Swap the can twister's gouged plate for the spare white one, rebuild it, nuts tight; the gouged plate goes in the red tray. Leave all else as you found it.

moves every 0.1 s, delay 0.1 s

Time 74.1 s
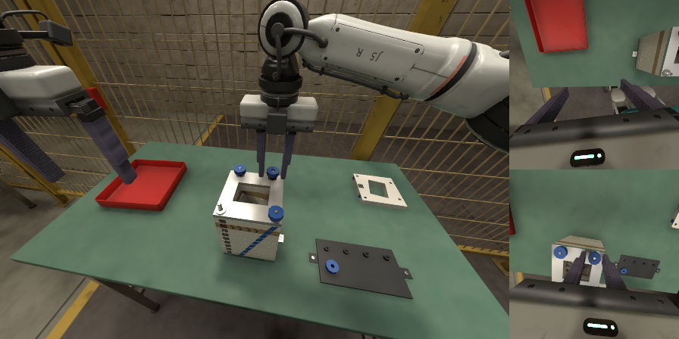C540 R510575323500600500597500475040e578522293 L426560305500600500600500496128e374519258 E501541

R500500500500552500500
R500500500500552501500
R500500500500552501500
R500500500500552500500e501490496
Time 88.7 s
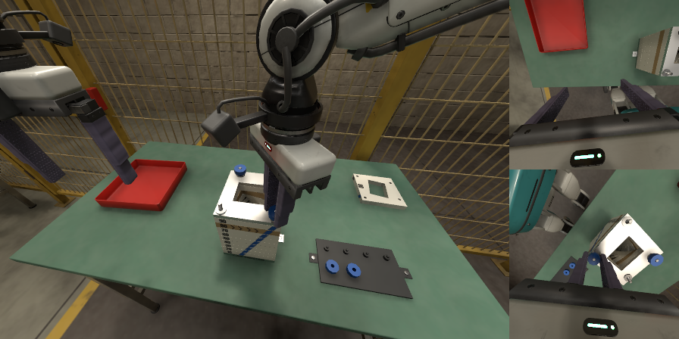C540 R510575295500600500451500587029e572481264 L426560305500600500600500496128e374519258 E501541

R500501500500442500500
R500501501500442500500e512518516
R500501501500442500500
R500501501500442500500
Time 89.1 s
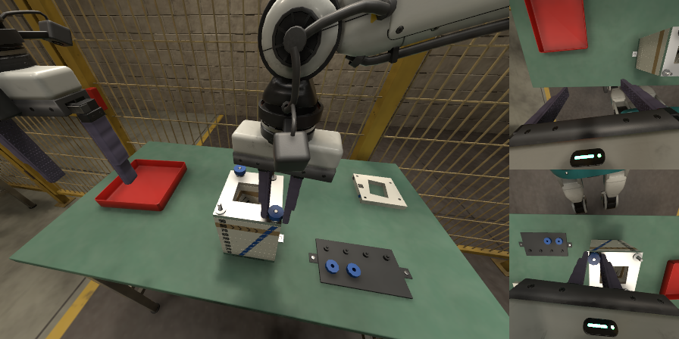C540 R510575295500600500402500519029e578488272 L426560305500600500600500496128e374519258 E501541

R499501501499441500500
R499501501499441500500e506518514
R499501501500442500500
R499501501500442501500
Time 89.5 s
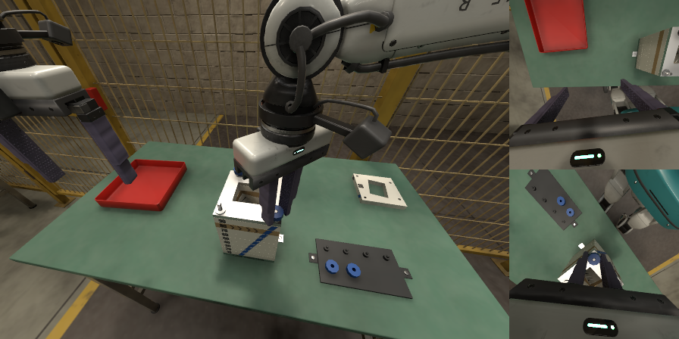C540 R510575295501600500422500437029e582497278 L426560305500600500600500496128e374519258 E501541

R498501501500442501500
R498501500500441500500e502516510
R498501500500441500500
R498501500499442500500
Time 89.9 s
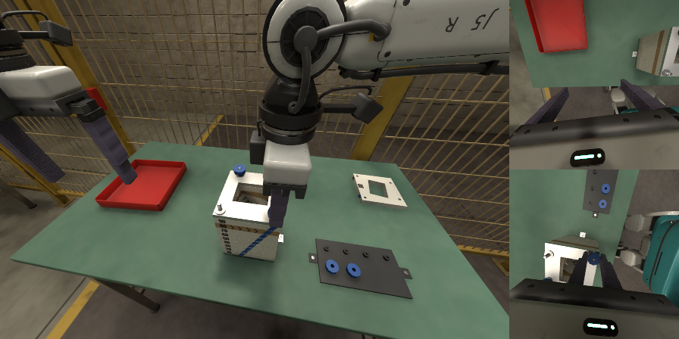C540 R510575295501600500498500400029e584504283 L426560305500600500600500496128e374519258 E501541

R498501500499442500500e501516509
R498501499499441501500
R498501499499441500500
R498501499499442500500e499515507
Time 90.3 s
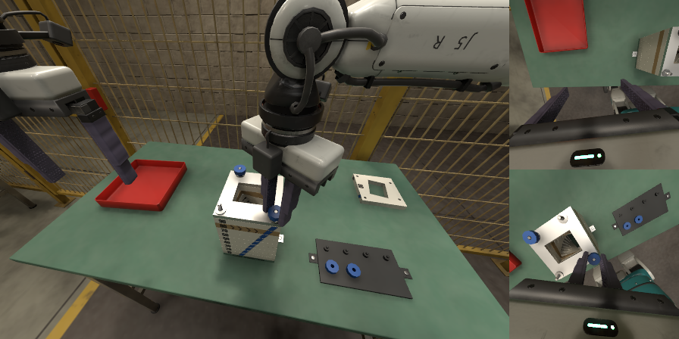C540 R510575296500600501575500434029e584511287 L426560305500600500600500496128e374519258 E501541

R498501499499442500500
R499501499499441500500
R499501498499441500500
R499501498499442499500e497513506
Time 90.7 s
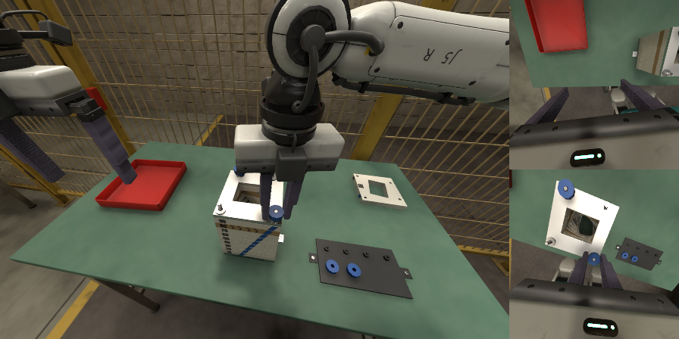C540 R510575296500600501599500514029e584518289 L426560305500600500600500496128e374519258 E501541

R500501498499442499500
R500501499499441499500
R500501499500445499511e497510504
R500501499500466499500
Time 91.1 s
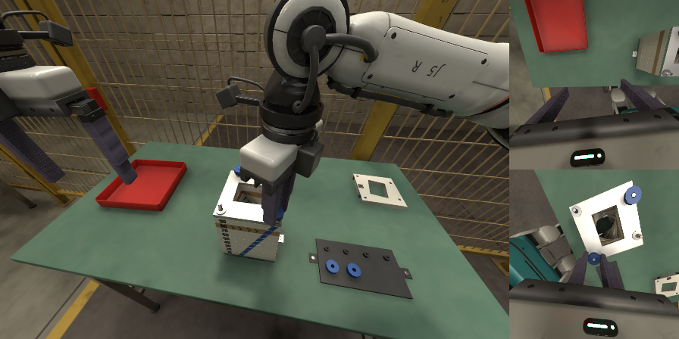C540 R510575295500600500553500585029e583524292 L426560305500600500600500496128e374519258 E501541

R500501499500487499500
hold
hold
hold
